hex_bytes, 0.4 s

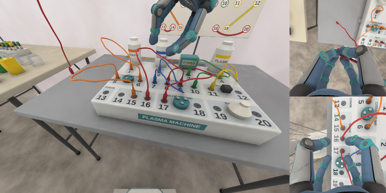R 40 52 235, -49 87 -5, 73 44 52, 42, tips 0 -27 123, 28 0 124, 0 28 123, -28 0 123. L -338 -152 367, 3 99 11, 75 -10 65, 6, tips 0 13 121, 3 0 123, 0 -7 123, -15 0 121. Base. Head 0 41. Camera 1049, 0 66 75, 100 0 0

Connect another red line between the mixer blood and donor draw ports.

87377581B79B7F044CAAE8008008008008008008008008008008008006188C75595C558668CFFF800800800800800800800800800800800800800800800800800
